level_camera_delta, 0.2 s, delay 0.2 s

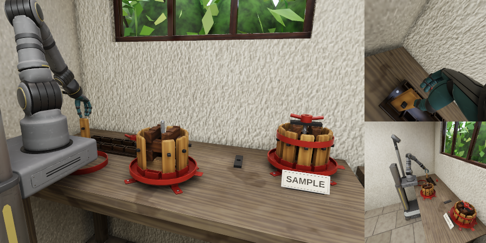R -475 273 1153, 0 100 0, 34 0 94, 27, tips 12 19 105, 20 59 106, 5 59 106. Base. Camera 444, 0 26 97, 100 0 0

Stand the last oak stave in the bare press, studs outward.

R501533501500500500486t500508500i500492500m500493500 B500500500
